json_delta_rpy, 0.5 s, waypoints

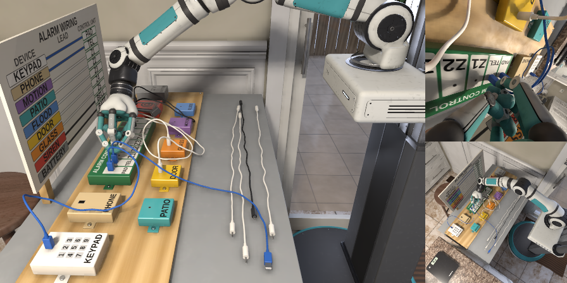R 757 172 916, 3 68 -74, 61 57 55, 17, tips 0 32 88, 9 0 143, -4 -9 126, -2 8 143, 18 4 104. Base. Camera 459 944 1377, 4 -87 -49, -100 -4 -1

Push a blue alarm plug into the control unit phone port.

{"arm": {"position": {"x": -0.8, "y": 2.9, "z": 1.4}, "rotation": {"roll": -0.4, "pitch": 0.2, "yaw": 0.1}, "grip": 0.13, "thumb": {"thumb_x": 0.0, "thumb_y": -4.2, "thumb_z": 12.1}, "index": {"index_x": 5.7, "index_y": -5.5, "index_z": 0.8}, "middle": {"middle_x": -8.0, "middle_y": -7.5, "middle_z": -14.1}, "ring": {"ring_x": -7.2, "ring_y": 4.5, "ring_z": 0.8}, "little": {"little_x": 2.6, "little_y": 2.2, "little_z": -9.6}}}
